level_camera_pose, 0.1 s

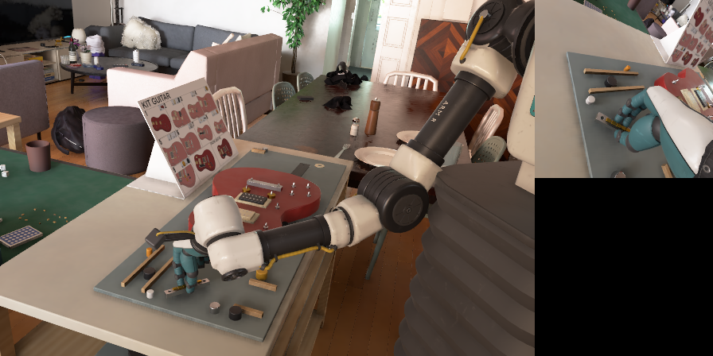R -111 568 756, 0 100 0, -47 0 88, 9, tips 14 33 124, 24 57 126, 6 59 125, -10 40 61, -21 39 55. Base. Camera 604, 3 40 92, 100 -9 0
R472642439500600500453500588009t500500500i500500500m500500500r500500500l500500500 B500500500

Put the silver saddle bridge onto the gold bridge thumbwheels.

R473631442500600500455500589000t503513496i499493498m500495498r500500498l500500498
